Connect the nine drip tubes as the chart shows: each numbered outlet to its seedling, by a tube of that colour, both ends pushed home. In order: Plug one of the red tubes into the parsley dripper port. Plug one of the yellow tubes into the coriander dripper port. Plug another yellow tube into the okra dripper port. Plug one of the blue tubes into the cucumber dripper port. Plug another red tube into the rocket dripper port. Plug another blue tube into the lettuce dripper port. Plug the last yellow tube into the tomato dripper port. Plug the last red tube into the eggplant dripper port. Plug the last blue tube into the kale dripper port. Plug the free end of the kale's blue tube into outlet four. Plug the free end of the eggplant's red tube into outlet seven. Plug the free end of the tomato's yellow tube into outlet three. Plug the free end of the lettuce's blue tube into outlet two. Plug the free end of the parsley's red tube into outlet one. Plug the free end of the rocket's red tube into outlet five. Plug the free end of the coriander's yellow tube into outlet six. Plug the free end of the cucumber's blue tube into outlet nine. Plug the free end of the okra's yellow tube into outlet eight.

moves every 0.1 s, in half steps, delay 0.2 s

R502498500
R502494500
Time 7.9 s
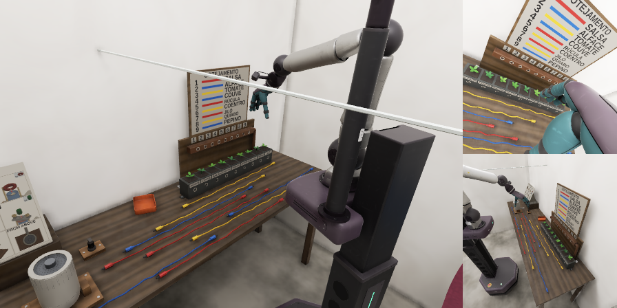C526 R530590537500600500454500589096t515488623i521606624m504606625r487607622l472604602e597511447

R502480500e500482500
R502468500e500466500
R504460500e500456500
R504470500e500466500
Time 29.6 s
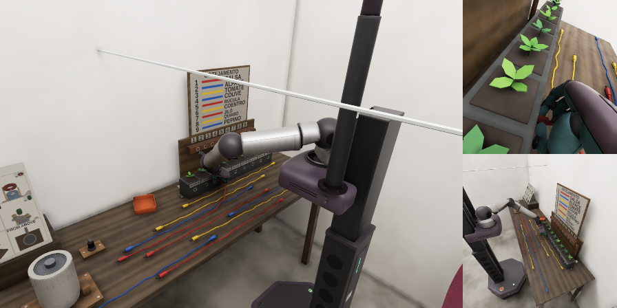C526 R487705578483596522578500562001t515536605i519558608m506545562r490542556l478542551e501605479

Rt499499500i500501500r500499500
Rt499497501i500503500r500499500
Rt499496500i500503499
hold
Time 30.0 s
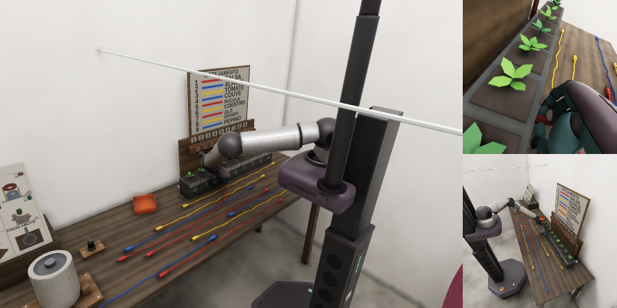C526 R487705577483596521578500563003t515534606i518560609m506545562r490542556l478542551e501605479

R502498500t500499499
hold
hold
hold
R502496500t501498500i500503500m500499503r500499502l500499501
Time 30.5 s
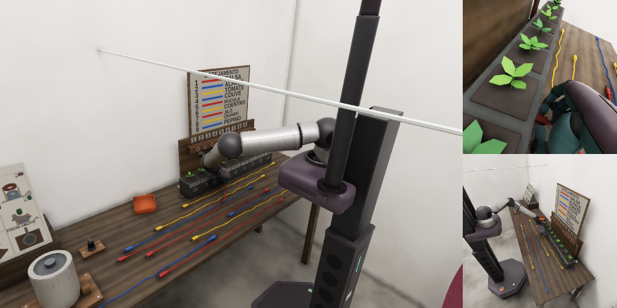C526 R487705577483596521578500563007t514531605i518562608m506545562r490542556l478542551e501605479

R506486497t502498501m500499507r500499504l501497503
R510474495500502500500t502498501i499502500m500498507l500499504
R517466486500510500500t502499501m500499507r500499506l500499503
R524464478500518500500m500500505l500501504
R539462470500532500500m500501504r500500504l501499504
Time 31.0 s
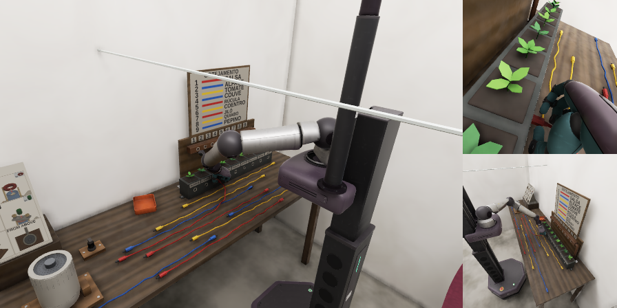C526 R488701576484596521579500562010t516529606i517565608m506543570r490540561l478540555e501602478

R558462473502544500500r500500502l501499504
R580470495502556502500r500500502
R598484521502564502500e498502538
R605494549500568502500e497516577
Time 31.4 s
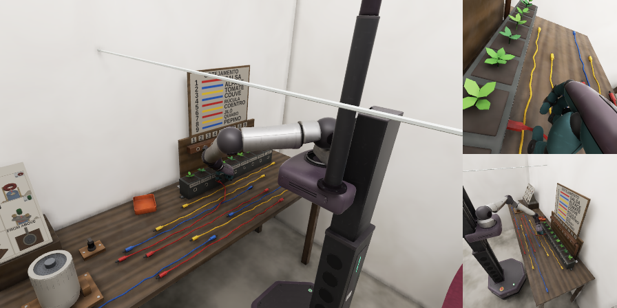C526 R497695572489596526591500542010t517529606i517565608m506543574r490540565l479539559e501598475

R606500564500568500500e501520598
R605500573500568500500e507518616
R604500577500568500500e515518623
R600502577500568500500
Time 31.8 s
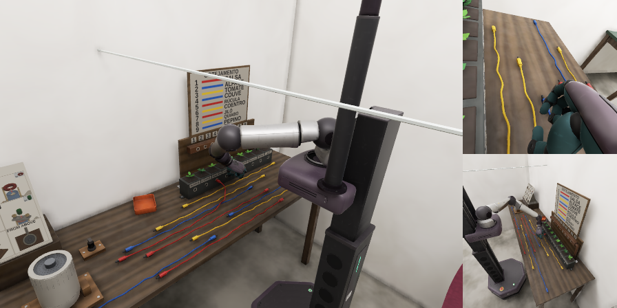C526 R515695582499596529600500502010t517529606i517565608m506543574r490540566l479539559e501600490

R600508579502566500500
R598516577502566500500
R595524572502564500500
R584530562500558500500
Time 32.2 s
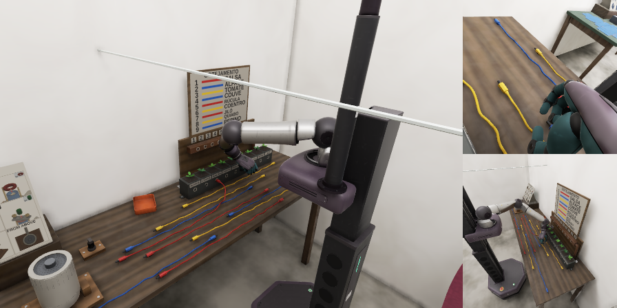C526 R532696595511596527593500463010t517529606i517565608m506543574r490540566l479539559e506604513

R571532552500550500500
R553526535500536502500
R536518523502524502500
R519510510
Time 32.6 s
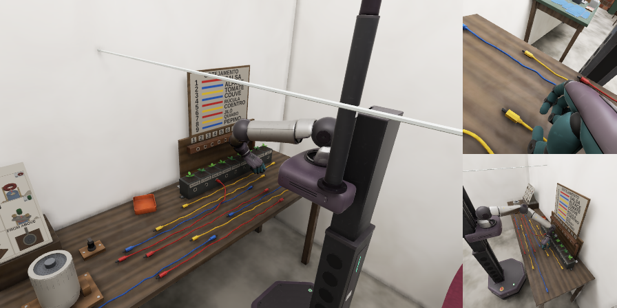C526 R545701605519595523577500436010t517529606i517565608m506543574r490540566l479539559e518610532

R509504505500506500500
hold
hold
hold
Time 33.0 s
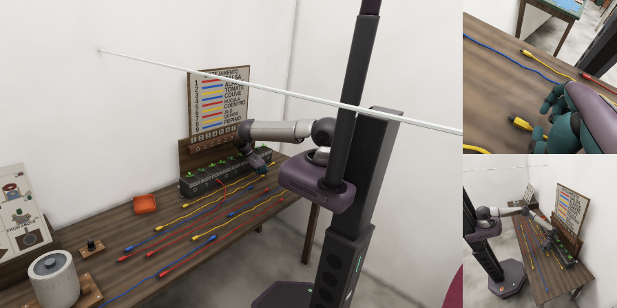C526 R548703606520595522573500431010t517529606i517565608m506543574r490540566l479539559e521611536

R507516507502504500500
R513532515502508500500
R518546518500510500500
R518548516500510502500
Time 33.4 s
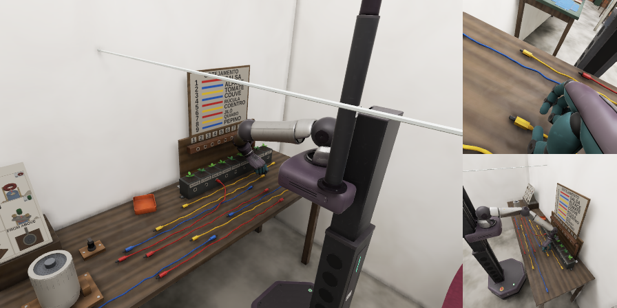C526 R548705607521595522571500430010t517529606i517565608m506543574r490540566l479539559e523613538

R511542509
R506534503
R502522500
hold
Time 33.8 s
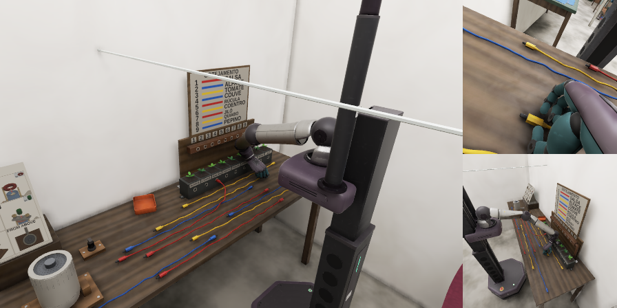C526 R551713610522595521568500427010t517529606i517565608m506543574r490540566l479539559e530619543

hold
Rt501505500i501495500
R502500500500500500500
Ri501495500
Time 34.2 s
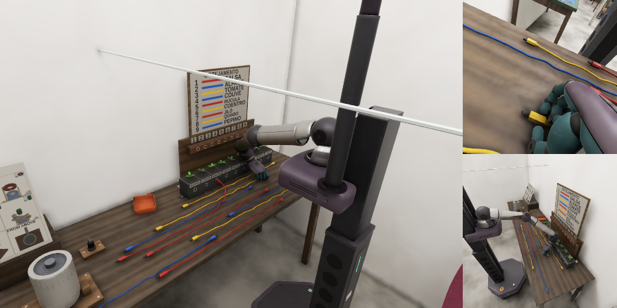C526 R551714610522595521568501427009t517530606i518564608m506543574r490540566l479539559e531620543

Rt500502500i500495500
Rt500501499i500496498
Rt501510494i502488493m500500498r500501498l500500498
Rt502519488i504482487m500500497r500500497
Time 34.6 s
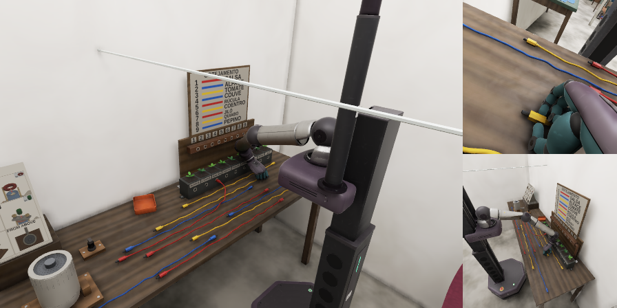C526 R551714610522595521568501427004t517533607i518560608m506544574r490540566l479539559e532620543

Rt503519488m500500497l501500497
Rt502516492i503485492m500500497r500500497
Rt502510496i502489496m500500497r500500497l501501497
Rt501508497i501491497m500500497
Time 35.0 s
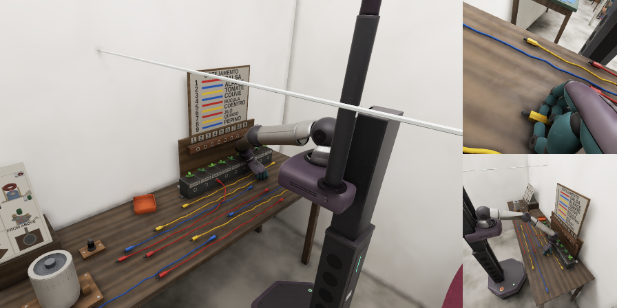C526 R551714610522595521568501427001t518535605i519558606m506544570r490540562l479539557e532620543

Rt501509496m500500497r500500497l500500498
Rt501509495i501490495m500500497l500500498
Rm500500497r500501497l500500498
hold
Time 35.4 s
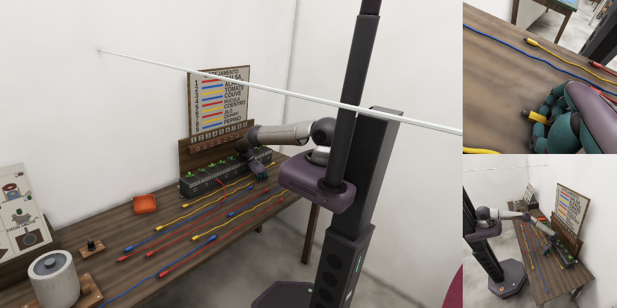C526 R551714610522595521568501427002t518534606i518558608m506544566r491540559l479540554e532620543

Rm500501498l500501498
Rm500501498r499501499
hold
hold
R502498498r500501499l500501500
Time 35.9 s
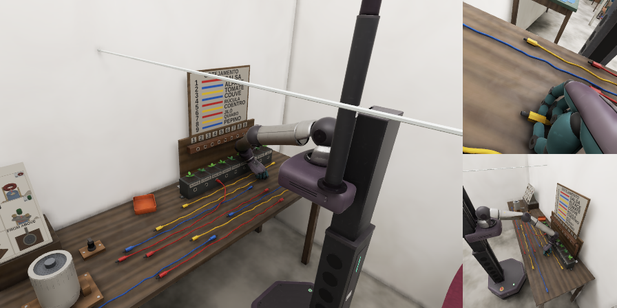C526 R551714610522595521568501427003t518534606i519558608m506545563r490542556l478541551e532620543

hold
hold
R500498498
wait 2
R500482498500498500500
R500464496500494500500
R493444493502482500500e442464455
R487434487502468498500
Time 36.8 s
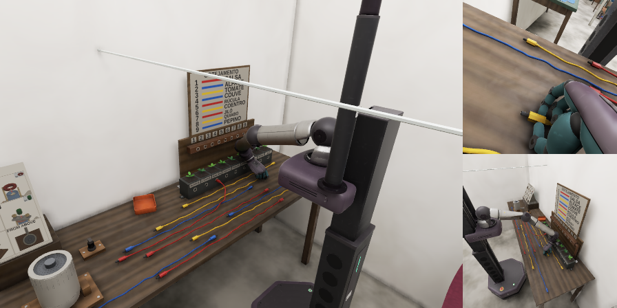C526 R550713610522595521568501427003t518534606i519558608m506545563r490542556l478542551e529618542

R470426477504452498500
R457422466504440496500t502511495i501489494r500501500
R446426455506434495500
R439436447506432495500t503513493i502487493
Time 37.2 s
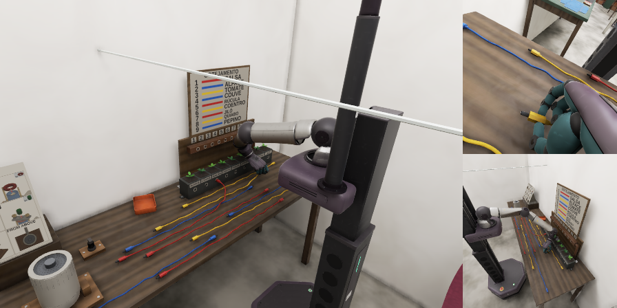C526 R547702608517595526582501443003t518534606i519558608m506545563r490542556l478542551e515610528

R435454444506432495500t502516491i503485491
R432472442506432497500t503518490i504484490
R430490440506432497500t502514493i503487493m500501499r499501499l500500499
R428504438506432499500t501509495i502491495
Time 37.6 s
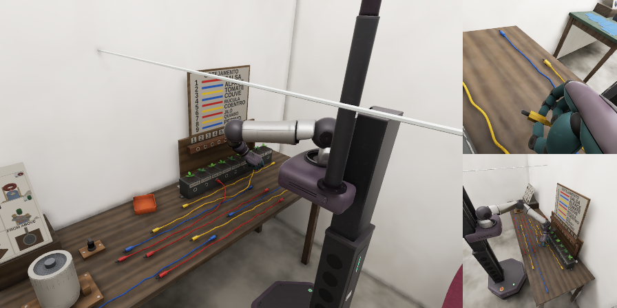C526 R535692599507594534598501480002t518534606i519558607m506545563r490543556l478542551e503601504

R426518435504432500500e489502384
R426526435504432500500e496504394
R428534442506432499500e501508407
R434540456506434501500e504510433
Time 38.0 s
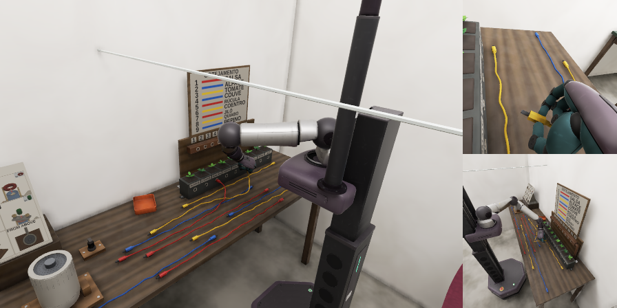C526 R522693589492593537598500521003t518534606i519558608m506546562r489544555l478542550e500600484

R448546477504440504500
R460546498502448504500
R475540508502460502500t501512494i501488493m500500501
R485530511502474502500t502514493i502486492r500499500
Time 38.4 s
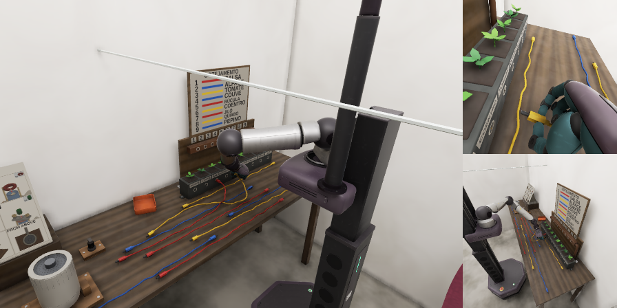C526 R510700582478592534583499556003t518534606i520558608m506546562r489544555l478542550e501602477

R493516507502486502500t502517491i503484490
Rt502513493i503488493m500500499
R502500502500498500500t501509495i502491495r500501500
hold
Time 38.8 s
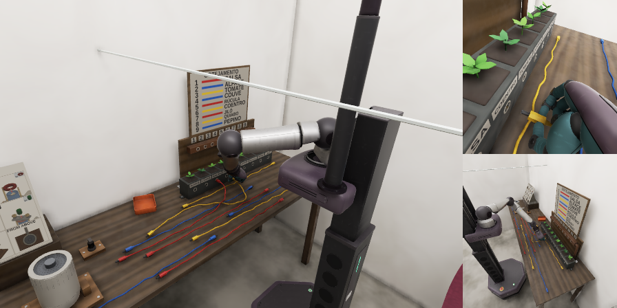C526 R507705583472591531573499568003t518534606i519558607m506546563r490543556l478542550e501603479

Ri498490494
hold
hold
hold
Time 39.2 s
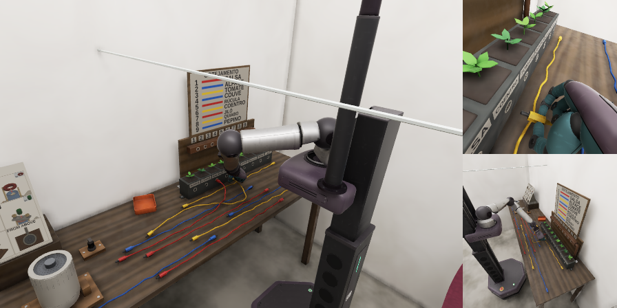C526 R507705584472591531573499568003t518534606i519558608m506546562r490544556l478542550e501603479

hold
R502498502
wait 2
R500498502496502498500
R497498506493502495500
R493496511487504491500
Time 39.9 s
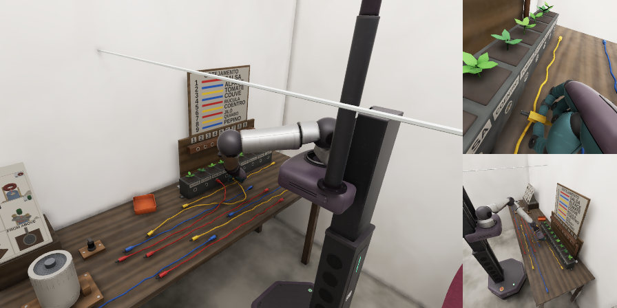C526 R507705584473591530573499568003t518534606i519558608m506546562r490544556l478542550e501603480

R489496515485506487500
R490496517485506487500
R489496515487506489500
R491496515
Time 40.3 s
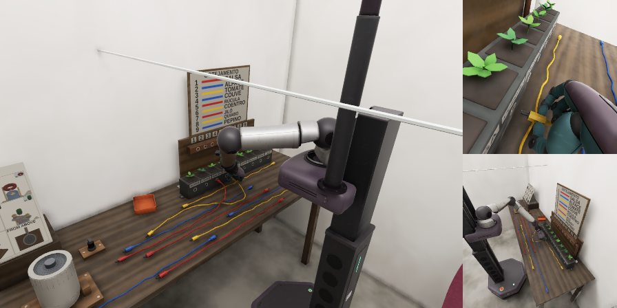C526 R505705586479595523575500566003t518534606i519558608m506546562r490544556l478542550e501601485

R489498513496502496500
R491500511
R493500511
hold
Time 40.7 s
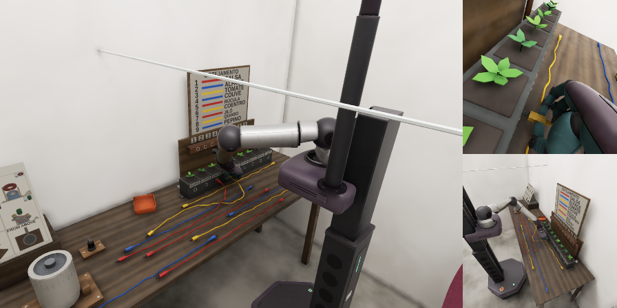C526 R503705588483596520576500565003t518534605i519558608m506546562r490544556l478542550e501602488

Rt503512495i502488493m500500501r500499500
Rt503514493i502486491
Rt503516491i501484489
Rt503518490i499482488
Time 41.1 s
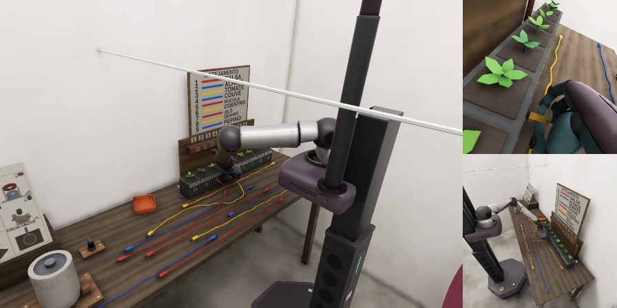C526 R503705589483597520577500564002t518535606i523558608m506546562r490543556l478542550e501602489

Rt504520488i502481486
Rt505521487i504480486
R498496502i504480487
R494498505
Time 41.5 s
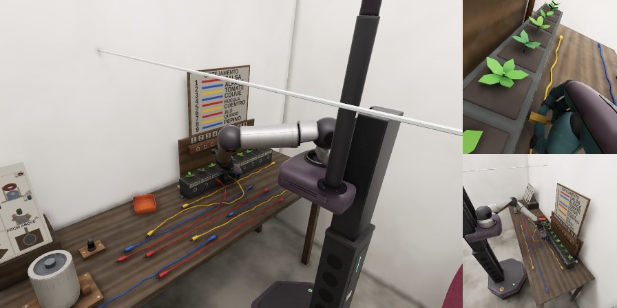C526 R503705589483596520576500565002t517535605i519558607m506546563r490543556l478542550e501602489

R489498507
R485498511
R485498511
R483496514
